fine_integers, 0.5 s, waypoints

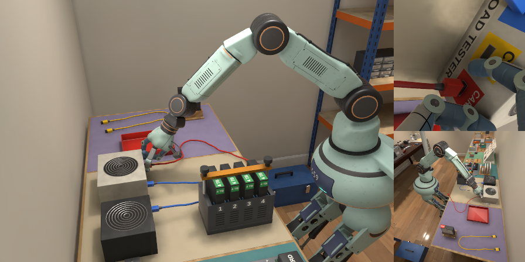R 656 -121 59, 55 -1 -84, 84 3 55, 52, tips 0 28 102, 34 0 141, -40 2 142. Base. Camera 689 898 757, -18 -85 -49, -98 22 -2
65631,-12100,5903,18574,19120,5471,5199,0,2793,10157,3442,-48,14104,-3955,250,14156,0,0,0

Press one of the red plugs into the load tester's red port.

64255,-12211,5635,19001,19381,5062,3650,0,2831,10254,2494,1412,13917,-2415,-322,13655,21,-1,-1
